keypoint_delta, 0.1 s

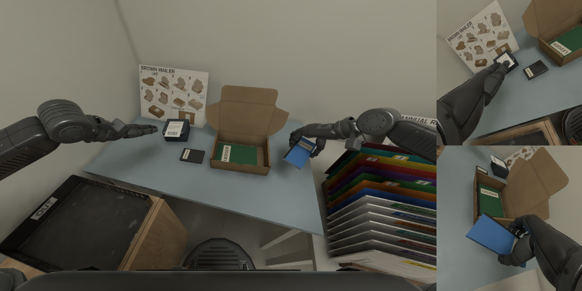R 327 436 361, -2 100 2, -72 -3 69, 64, tips 15 8 125, 21 87 126, 4 88 125, -12 88 121, -28 85 109. L -265 396 324, 12 99 -8, -16 -6 -99, 30, tips 55 -104 75, 26 -143 97, 4 -154 102, -18 -145 98, -40 -123 85. Base. Head 0 49. Camera 588, 0 75 66, 100 0 0

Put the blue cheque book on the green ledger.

R483500521490500511508500487t501529496i500483499m500493499r500498500l500500500 L501500501500501504498500495t501500500i500500500m500500500r500500500l500500501 B495501481
